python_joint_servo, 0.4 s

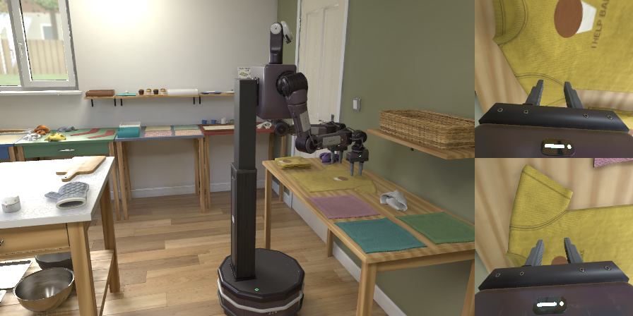R joints 13 -3 -21 80 33 -94 78, 501 -115 72, 0 0 -100, -100 0 0, 40. L joints 16 -3 -21 77 42 -93 69, 509 125 72, 0 0 -100, -100 0 0, 40. Torso joints 867. Base. Camera -531 -1784 676, 20 94 -27, 98 -21 0
right.servo_j([0.235, -0.050, -0.371, 1.391, 0.584, -1.636, 1.356])
right.gripper.move(0.040)
left.servo_j([0.271, -0.059, -0.365, 1.344, 0.735, -1.632, 1.204])
left.gripper.move(0.040)
torso.move(0.867)
base.move(0.000, 0.000, 0.000)

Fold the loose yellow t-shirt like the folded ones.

right.servo_j([0.240, -0.036, -0.388, 1.418, 0.593, -1.666, 1.360])
left.servo_j([0.277, -0.042, -0.381, 1.371, 0.725, -1.664, 1.226])
torso.move(0.828)
